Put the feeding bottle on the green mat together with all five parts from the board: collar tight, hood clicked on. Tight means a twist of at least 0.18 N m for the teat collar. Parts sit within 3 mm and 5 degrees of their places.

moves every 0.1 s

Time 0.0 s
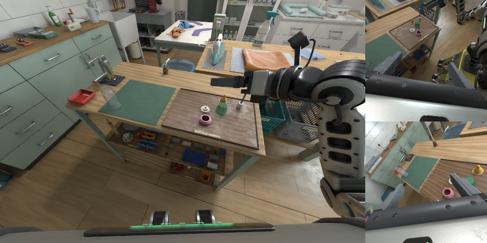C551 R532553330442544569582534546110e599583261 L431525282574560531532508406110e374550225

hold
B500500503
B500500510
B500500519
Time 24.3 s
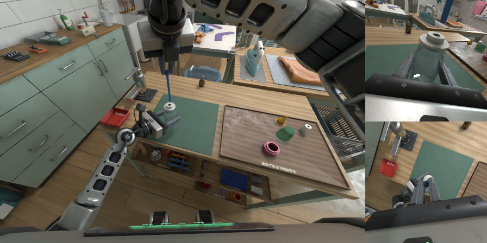C551 R487548337487591539595500531013e564518308 L491599340572520567568500427057e429601236

R495506500
R498502500500499500500
hold
hold
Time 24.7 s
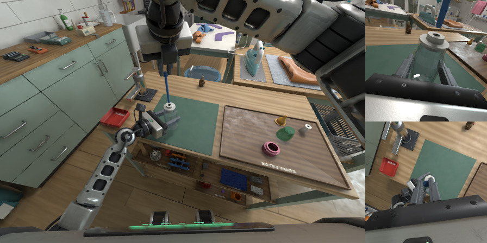C551 R486549337486591539594500533013e563519309 L491599340572520567568500427057e429601236

R501504500
R501509500
R501511500
R501513500
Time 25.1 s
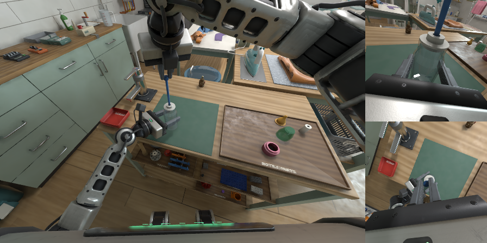C551 R486553337486591539594500533013e563521309 L491599340572520567568500427057e429601236

R500521500
R500530500
R500535500
R500536500
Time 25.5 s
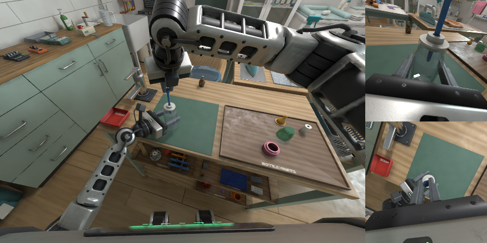C551 R487566337486591539595500533013e565527309 L490599340572520567568500427057e429601236

R500535500
R500532500
R500524500
R500515500
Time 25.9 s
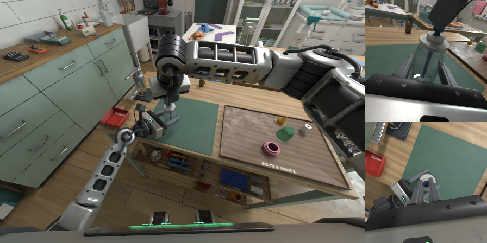C551 R486579337486591539594500533013e566534309 L491599340572520567568500427057e429601236

R500507500
hold
hold
R500501501500500500518
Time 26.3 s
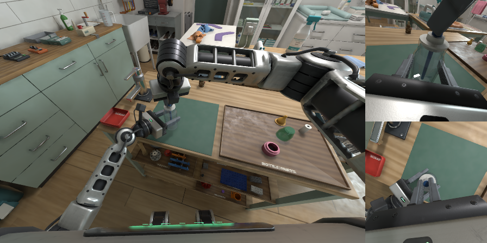C551 R486580337486591539594500533015e566535309 L491599340572520567568500427057e429601236

hold
R500500500
hold
R500494500
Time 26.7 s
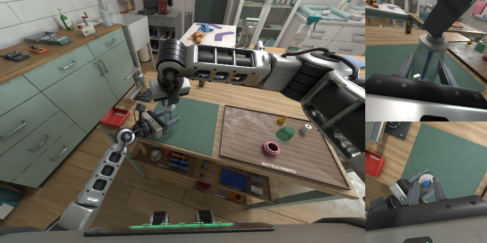C551 R487580337486591539594500533031e566535308 L491599340572520567568500427057e429601236

R500486501500501500500
R507485500500503500500
R520492499499505500500
R535499500500506500500
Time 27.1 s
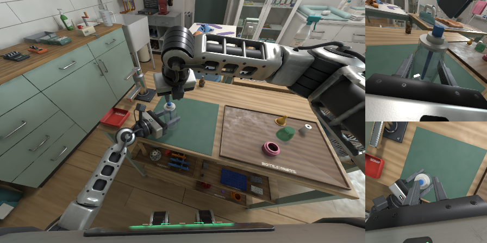C551 R493575337488591540596500528031e569533308 L491599340572520567568500427057e429601236

R545503500500508500500
R551505499500509500500
R553506499500510500500
R553507499500510500500
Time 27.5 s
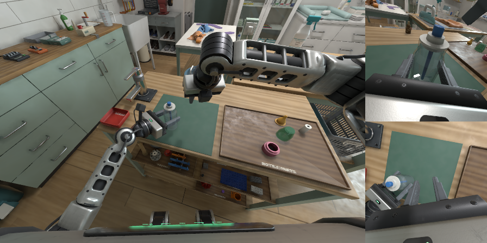C551 R515577337493591542599501514031e587535302 L490599340572520567568500427057e428601236

R552507499500509500500
R553507499499509499525e539500474
R553507499499510499500e537497472
R552507498500510500500e534499469
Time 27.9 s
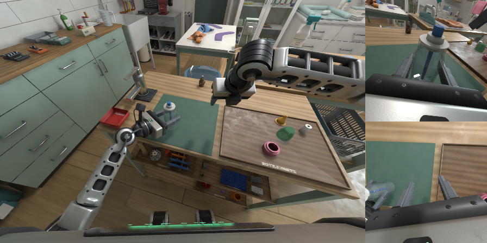C551 R539580337500591542600501499056e605535291 L490598340572520567568500427057e429601236

R552507498500509500500e533499466
R553507499500509499500
R552508499500509499500
R552508499500509500500
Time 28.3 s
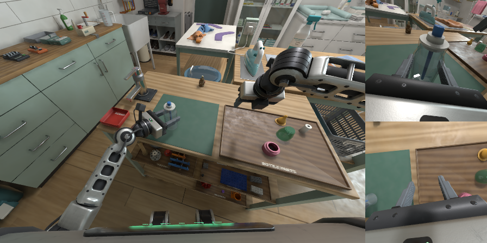C551 R562583336506591541599500485056e618534275 L490598340572521567568500427057e429601236

R552507499500510500500
R552508499500510500500
R551508500500509500500
R551509499500509499500
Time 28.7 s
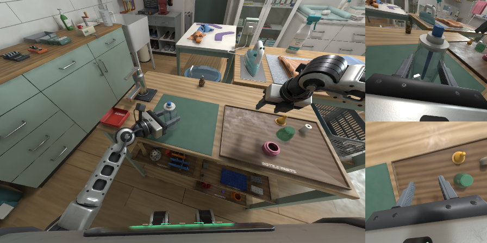C551 R585587336511591540596501471056e625533261 L490598340572521567568500427057e429601236

R550509499500509499500
R550510500500509500500
R549511501500510500500
R542513501500509500500
